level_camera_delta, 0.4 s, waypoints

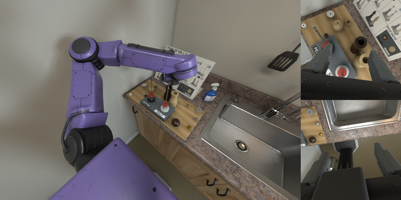R 480 116 170, 0 100 0, 76 0 -66, 94. L 100 342 453, -9 75 65, 99 0 14, 74. Base. Head 41 49. Camera 603, 0 75 66, 100 0 0

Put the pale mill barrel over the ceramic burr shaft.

R500500501500500500500 L567571521506500501500 B500500500
